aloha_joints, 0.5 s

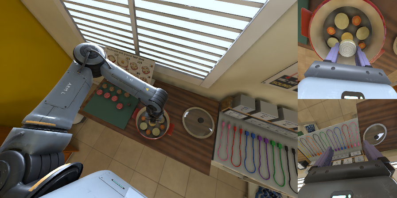R joints -10 135 5 103 -70 41 117, 413 -490 1196, 0 0 -100, 0 100 0, 94. L joints 93 23 -112 115 -70 -6 20, 374 85 903, 0 0 -100, 34 -94 0, 50. Torso joints 765. Base. Head 29 64. Camera 214 30 1557, 38 21 -90, 48 -88 0
[1.617, 0.394, -1.956, 1.999, -1.220, -0.108, 0.353, 0.53, -0.178, 2.350, 0.089, 1.792, -1.216, 0.707, 2.034, 1.00, 0.765, 0.000, 0.000, 0.000, 0.499, 1.117]

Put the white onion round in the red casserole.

[1.552, 0.378, -1.991, 1.943, -1.179, -0.165, 0.310, 0.47, -0.178, 2.350, 0.089, 1.792, -1.216, 0.707, 2.034, 1.00, 0.765, 0.000, 0.000, 0.000, 0.499, 1.117]
